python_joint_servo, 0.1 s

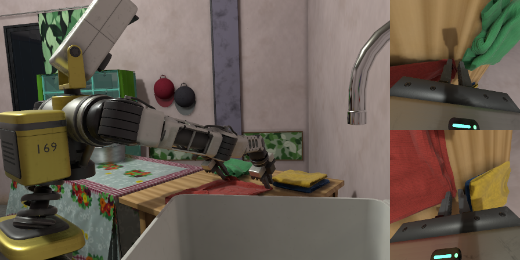R joints 71 10 -71 30 -121 50 -68, 718 -166 28, 53 6 -84, 85 0 53, 16. L joints 72 -4 -73 22 55 -45 -62, 716 56 27, 58 -12 -81, 81 0 58, 15. Torso joints 307. Base. Camera -324 -832 400, 69 71 -12, 71 -70 -5
right.servo_j([1.247, 0.173, -1.245, 0.532, -2.108, 0.879, -1.190])
right.gripper.move(0.016)
left.servo_j([1.251, -0.062, -1.269, 0.387, 0.964, -0.781, -1.082])
left.gripper.move(0.015)
torso.move(0.307)
base.move(0.000, 0.000, 0.000)

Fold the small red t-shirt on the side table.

right.servo_j([1.251, 0.165, -1.244, 0.513, -2.108, 0.859, -1.208])
left.servo_j([1.253, -0.076, -1.258, 0.351, 0.974, -0.751, -1.117])
left.gripper.move(0.018)
